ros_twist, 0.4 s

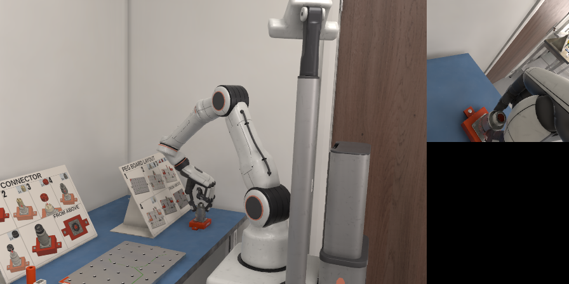R 426 -350 79, 1 -2 -100, -91 -41 0, 17, tips 20 39 176, 22 93 178, 9 62 95, -14 58 84, -30 57 76. Base. Camera -217 1196 614, 36 -92 -15, -93 -36 3

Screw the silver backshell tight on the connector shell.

twist: {linear: {x: -0.002, y: 0.003, z: -0.004}, angular: {x: 0.01, y: -0.01, z: -1.83}}
gripper: {position: 0.002}
thumb: {thumb_x: 0.000, thumb_y: 0.000, thumb_z: 0.000}
index: {index_x: 0.000, index_y: 0.000, index_z: 0.000}
middle: {middle_x: 0.000, middle_y: 0.004, middle_z: -0.009}
ring: {ring_x: -0.001, ring_y: 0.003, ring_z: -0.005}
little: {little_x: -0.001, little_y: 0.002, little_z: -0.005}
cmd_vel: {linear: {x: 0.000, y: 0.000}, angular: {z: 0.000}}
